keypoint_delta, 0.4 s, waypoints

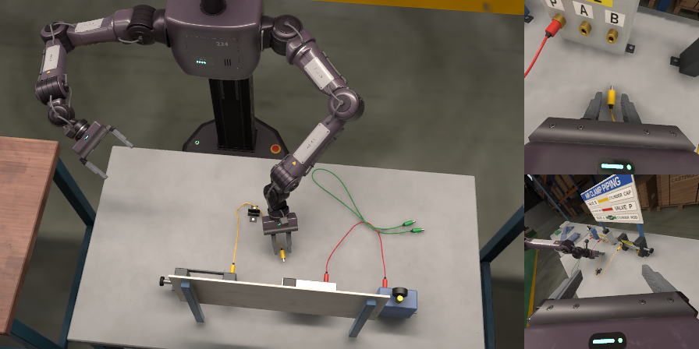R -451 1630 853, 76 39 -52, -65 36 -67, 110. L 48 1926 673, 9 75 -66, -99 0 -14, 34. Base. Camera 1954, -1 90 44, 100 1 0

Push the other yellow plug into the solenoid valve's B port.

R500500501500499500500499500 L499514496502501501502501501 B500500500
